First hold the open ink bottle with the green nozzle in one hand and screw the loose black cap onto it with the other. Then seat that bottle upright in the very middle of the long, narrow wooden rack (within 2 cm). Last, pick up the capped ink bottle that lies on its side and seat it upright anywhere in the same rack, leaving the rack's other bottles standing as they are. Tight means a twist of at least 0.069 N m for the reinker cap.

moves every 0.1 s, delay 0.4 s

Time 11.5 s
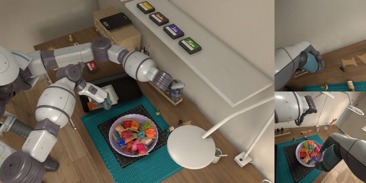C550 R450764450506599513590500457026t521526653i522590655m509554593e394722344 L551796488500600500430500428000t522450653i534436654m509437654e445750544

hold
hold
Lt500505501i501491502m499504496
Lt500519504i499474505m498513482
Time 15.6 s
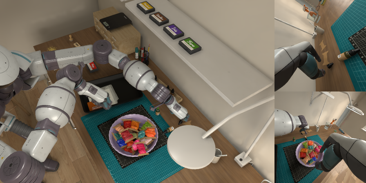C550 R450764450506599513590500457026t521526653i522590655m509554593e394722344 L563826476531588535425500566020t522470653i522414655m509446592e443761550

L500509500
L501514500501501500500
L501518500
L500520499500502500500
L500520499
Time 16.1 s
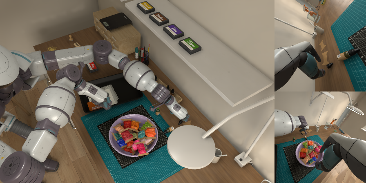C550 R450764450506599513590500457026t521526653i522590655m509554593e394722344 L563827476531588535425500566020t522470653i522414655m509446592e443761550

L501516500e500505498
L500512500500501500500
R500500500
L500502500
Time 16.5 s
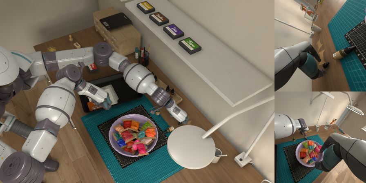C550 R450764450506599513590500457026t521526653i522590655m509554593e394722344 L563834476531588535426500567020t522470653i522414655m509446592e444765549

hold
hold
Lt500498500i500501500
Lt500494500i501505500
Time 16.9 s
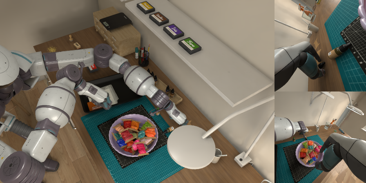C550 R450764450506599513590500457026t521526653i522590655m509554593e394722344 L564839475532588534427500568020t522470653i522414655m509446592e444767548

Lt500491500i501508500
Lt500495500
Lt500496500i501505500
Lt499500500i500501500
Lt500496499i501505499m500500499
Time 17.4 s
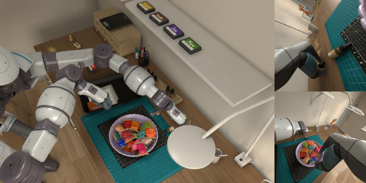C550 R450764450506599513590500457026t521526653i522590655m509554593e394722344 L564839475532588534427500568015t522466653i523416655m509446592e444767548

Lt500492498i501509498m500500496
Lt501491497i502510497
Lt501492498m500500496
Li501508498m500500496
